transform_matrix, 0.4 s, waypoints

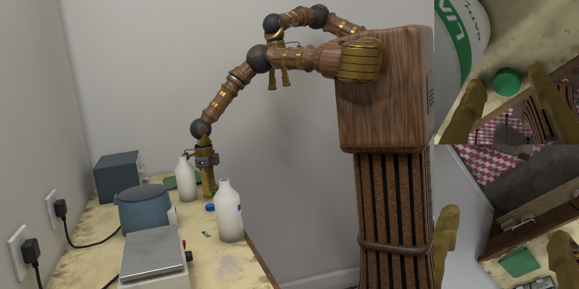R 358 70 333, 0 0 -100, 0 100 0, 100. L 524 340 23, 0 0 -100, 34 -94 0, 50. Camera -245 1298 417, 58 -79 -19, -81 -57 -13
right matrix: -1.000 -0.001 -0.001 0.358 -0.001 1.000 -0.002 0.070 0.001 -0.002 -1.000 0.333; gripper: 0.100
left matrix: 0.940 0.340 -0.005 0.524 0.340 -0.940 -0.001 0.340 -0.005 -0.001 -1.000 0.023; gripper: 0.050

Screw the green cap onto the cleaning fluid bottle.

left matrix: 0.940 0.340 -0.001 0.524 0.340 -0.940 -0.003 0.340 -0.002 0.003 -1.000 0.018
